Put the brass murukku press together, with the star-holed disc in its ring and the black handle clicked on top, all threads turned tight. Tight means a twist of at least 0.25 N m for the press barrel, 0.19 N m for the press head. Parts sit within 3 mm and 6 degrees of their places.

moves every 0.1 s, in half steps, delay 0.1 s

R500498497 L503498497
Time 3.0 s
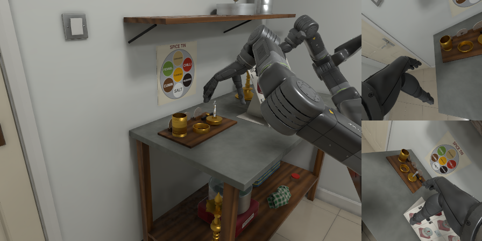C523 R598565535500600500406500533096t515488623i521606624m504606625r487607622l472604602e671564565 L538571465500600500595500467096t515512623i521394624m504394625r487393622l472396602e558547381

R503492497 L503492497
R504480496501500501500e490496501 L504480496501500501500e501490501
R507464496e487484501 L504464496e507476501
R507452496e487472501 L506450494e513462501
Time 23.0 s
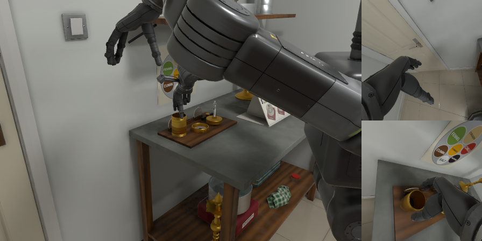C523 R498604522500600500479500598084t515497624i524596626m507596625r490540566l478539559e578555527 L473531422500600500597500476096t515512623i521394624m504394625r487393622l472396602e511508342

R502530499t500505500i500497500m500495500
R502524499t500505500
R500514497t500505500i500497500m500495500
Rt500504500i500497500m500496500
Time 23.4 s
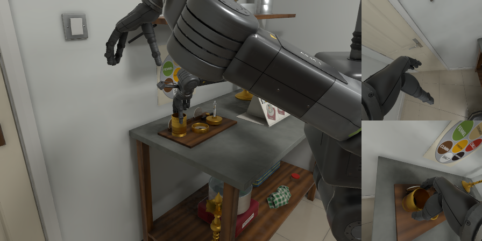C523 R498610522500600500479500598074t515503624i524593626m507591625r490540566l478539559e577557526 L473531422500600500597500476096t515512623i521394624m504394625r487393622l472396602e511508342

Ri500497500
Rt500504500i500497500m500495500
Rt500504500i500497500m500495500
Rt500504500i500497500m500495500
Rt500504500i500497500m500501500
R503498497t500499500i500497500
Ri500497500
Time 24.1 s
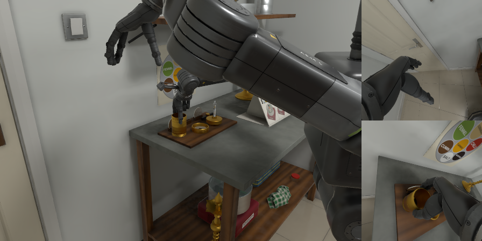C523 R498610522500600500479500598063t515508624i524587626m507586626r490540566l478539559e577557526 L473531422500600500597500476096t515512623i521394624m504394625r487393622l472396602e511508342

Ri500496500
Rt500505500i500499500m500497500
Rt500515499i499495500m499493499r500500498l501500498
Rt501523497i499491499m499489498r500500497
Rt501524497i499489499m500489498l501500497
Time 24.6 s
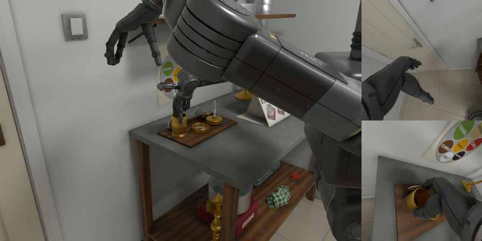C523 R498610522500600500479500598059t515510624i524585625m506585625r490540564l479539558e577557526 L473531422500600500597500476096t515512623i521394624m504394625r487393622l472396602e511508342

Rt501524497i499487499m500487498r500500497
Rr500500497l500500498
Rl500500498
Rr500500497l500500498
hold
R503482497r500501497l500501498
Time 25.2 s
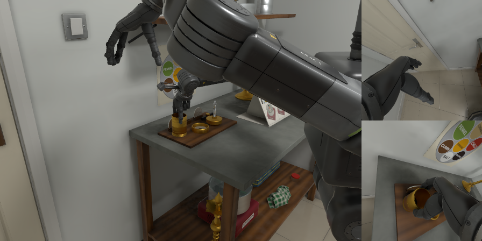C523 R498610522500600500479500598059t515510624i524584625m506585625r490540560l479539555e577557526 L473531422500600500597500476096t515512623i521394624m504394625r487393622l472396602e511508342

R503458497
R520444504501486502500
R547448515501464502500t502525496r500501499l500501498
R575464526500446500500
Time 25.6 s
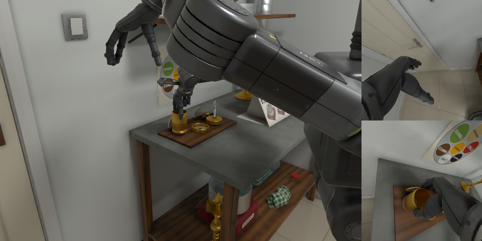C523 R500604523500600500473500596059t515510624i524584625m506585625r490541557l479540553e584554529 L472531422500600500597500476096t515512623i521394624m504394625r487393622l472396602e511508342

R587478528500438500500
R584490528500438500500r499501499
R575496523500444500500
R554500517500458500500
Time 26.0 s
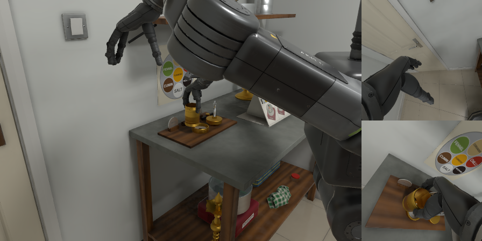C523 R515601528500600500440500580059t515511624i524584625m506585625r490542557l478541551e605551534 L473531422500600500597500476096t515512623i521394624m504394625r487393622l472396602e511508342

R533506508500474500500
R518510503500486500500
R508508501500492500500
R506502500
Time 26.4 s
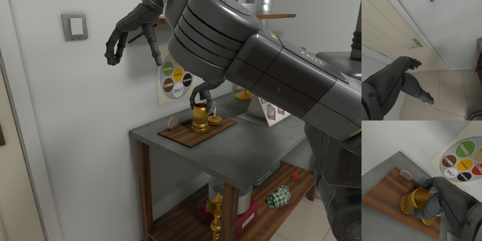C523 R523603531500600500424500565059t515511624i524584625m506585625r490542556l478541551e619548534 L473531422500600500597500476096t515512623i521394624m504394625r487393622l472396602e511508342

hold
hold
hold
R500496497
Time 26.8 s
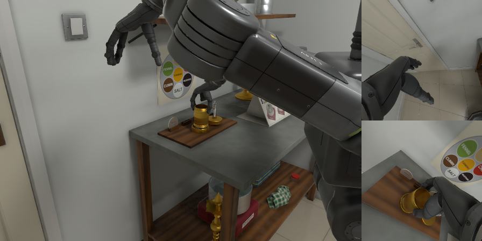C523 R524603531500600500423500564059t515511624i524584625m506585625r490542556l478541551e620548534 L473531422500600500597500476096t515512623i521394624m504394625r487393622l472396602e511508342

hold
R500498500
R500502500
R502504499
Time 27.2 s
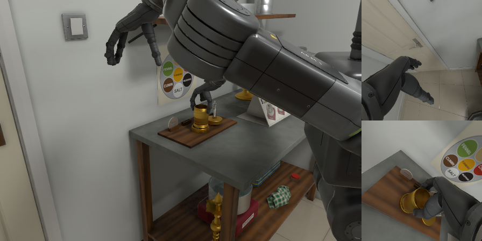C523 R523604531500600500423500564059t515511624i524584625m506585625r490542556l478541551e619548534 L473531422500600500597500476096t515512623i521394624m504394625r487393622l472396602e511508342

R502504496
R502504496
R500504497t501524496r500501499
R503506497
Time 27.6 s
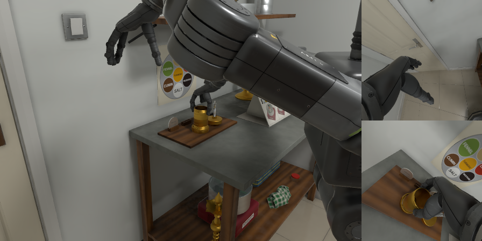C523 R523606531500600500423500564059t515511624i524584625m506585625r490542556l478541551e619549534 L473531422500600500597500476096t515512623i521394624m504394625r487393622l472396602e511508342

R502506499
R502504499
hold
hold
